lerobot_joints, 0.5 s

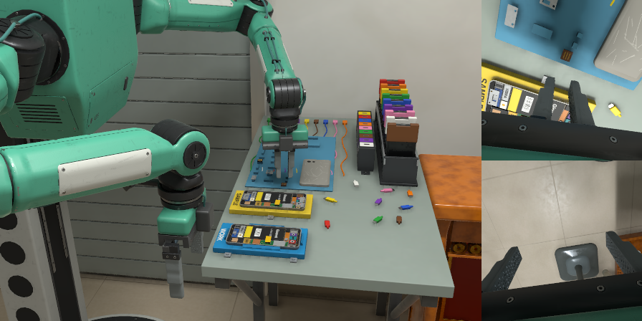R joints 63 79 -79 132 -103 82 -127, 394 -360 149, 0 0 -100, 0 100 0, 110. L joints 79 45 -106 113 73 -71 -7, 489 197 57, 0 0 -100, 98 20 0, 19. Torso joints 692. Base. Camera 626 -1062 666, -18 89 -41, 98 18 -3
{"right_j1.pos": 63.4, "right_j2.pos": 79.4, "right_j3.pos": -78.6, "right_j4.pos": 131.7, "right_j5.pos": -103.5, "right_j6.pos": 82.2, "right_j7.pos": -127.2, "right_grip.pos": 100, "left_j1.pos": 79.2, "left_j2.pos": 45.5, "left_j3.pos": -106.3, "left_j4.pos": 113.0, "left_j5.pos": 72.9, "left_j6.pos": -71.2, "left_j7.pos": -6.9, "left_grip.pos": 17, "t1.pos": 691.9, "forward.pos": 0.0, "left.pos": 0.0, "turn_left.pos": 0.0}

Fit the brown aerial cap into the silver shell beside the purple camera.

{"right_j1.pos": 63.3, "right_j2.pos": 79.3, "right_j3.pos": -78.6, "right_j4.pos": 131.7, "right_j5.pos": -103.5, "right_j6.pos": 82.2, "right_j7.pos": -127.2, "right_grip.pos": 100, "left_j1.pos": 77.3, "left_j2.pos": 48.4, "left_j3.pos": -108.4, "left_j4.pos": 112.0, "left_j5.pos": 70.6, "left_j6.pos": -68.2, "left_j7.pos": -18.7, "left_grip.pos": 17, "t1.pos": 691.9, "forward.pos": 0.0, "left.pos": 0.0, "turn_left.pos": 0.0}
